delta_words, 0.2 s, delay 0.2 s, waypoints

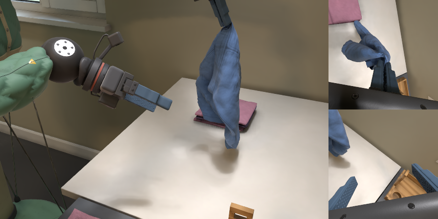R -15 304 587, 88 47 1, 27 -49 -83, 110. L 158 188 838, 42 91 -7, 58 -32 -75, 3. Base. Camera 622, 0 47 88, 100 0 0

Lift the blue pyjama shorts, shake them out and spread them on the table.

R left 6 down 16 away 102 tipaway 16 cw 7 tipleft 13 L up 1 cw 1 close 3 B500499500
